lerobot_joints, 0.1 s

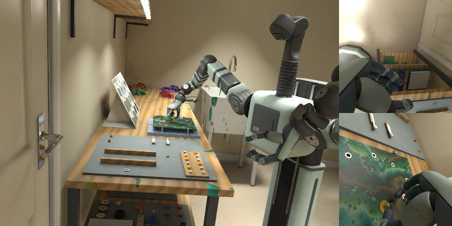R joints 158 51 -87 85 -73 -32 -62, 241 -601 60, 0 2 -100, 94 34 1, 13, tips 14 21 91, 14 58 92, 5 37 62, -8 34 55. L joints 147 72 65 93 84 -39 66, 473 333 268, 56 -79 -24, 14 -20 97, 25, tips 12 -21 105, 18 -58 106, 4 -58 106, -10 -58 102. Torso joints 623. Base. Camera 940 853 500, -41 -88 -24, -91 40 9
{"right_j1.pos": 157.8, "right_j2.pos": 51.1, "right_j3.pos": -87.0, "right_j4.pos": 84.5, "right_j5.pos": -72.7, "right_j6.pos": -31.7, "right_j7.pos": -61.5, "right_grip.pos": 16, "right_thumb_x.pos": 14.3, "right_thumb_y.pos": 21.4, "right_thumb_z.pos": 90.9, "right_index_x.pos": 14.1, "right_index_y.pos": 57.5, "right_index_z.pos": 92.0, "right_middle_x.pos": 5.3, "right_middle_y.pos": 36.9, "right_middle_z.pos": 61.9, "right_ring_x.pos": -8.0, "right_ring_y.pos": 34.1, "right_ring_z.pos": 55.3, "left_j1.pos": 146.8, "left_j2.pos": 72.0, "left_j3.pos": 65.4, "left_j4.pos": 92.6, "left_j5.pos": 83.5, "left_j6.pos": -38.7, "left_j7.pos": 65.8, "left_grip.pos": 31, "left_thumb_x.pos": 12.1, "left_thumb_y.pos": -20.5, "left_thumb_z.pos": 104.6, "left_index_x.pos": 17.9, "left_index_y.pos": -58.0, "left_index_z.pos": 105.5, "left_middle_x.pos": 3.8, "left_middle_y.pos": -58.0, "left_middle_z.pos": 105.7, "left_ring_x.pos": -10.2, "left_ring_y.pos": -58.4, "left_ring_z.pos": 102.4, "t1.pos": 622.6, "forward.pos": 0.0, "left.pos": 0.0, "turn_left.pos": 0.0}

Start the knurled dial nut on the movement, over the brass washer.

{"right_j1.pos": 160.4, "right_j2.pos": 48.5, "right_j3.pos": -89.1, "right_j4.pos": 83.9, "right_j5.pos": -74.7, "right_j6.pos": -34.1, "right_j7.pos": -58.2, "right_grip.pos": 16, "right_thumb_x.pos": 14.4, "right_thumb_y.pos": 21.5, "right_thumb_z.pos": 90.9, "right_index_x.pos": 14.0, "right_index_y.pos": 57.5, "right_index_z.pos": 91.9, "right_middle_x.pos": 5.3, "right_middle_y.pos": 36.9, "right_middle_z.pos": 62.0, "right_ring_x.pos": -8.0, "right_ring_y.pos": 34.1, "right_ring_z.pos": 55.4, "left_j1.pos": 146.8, "left_j2.pos": 71.9, "left_j3.pos": 65.4, "left_j4.pos": 92.6, "left_j5.pos": 83.5, "left_j6.pos": -38.7, "left_j7.pos": 65.8, "left_grip.pos": 31, "left_thumb_x.pos": 12.2, "left_thumb_y.pos": -20.3, "left_thumb_z.pos": 104.6, "left_index_x.pos": 18.4, "left_index_y.pos": -57.6, "left_index_z.pos": 105.5, "left_middle_x.pos": 3.8, "left_middle_y.pos": -58.0, "left_middle_z.pos": 105.6, "left_ring_x.pos": -10.1, "left_ring_y.pos": -58.3, "left_ring_z.pos": 102.4, "t1.pos": 622.6, "forward.pos": -0.1, "left.pos": -0.1, "turn_left.pos": 0.0}
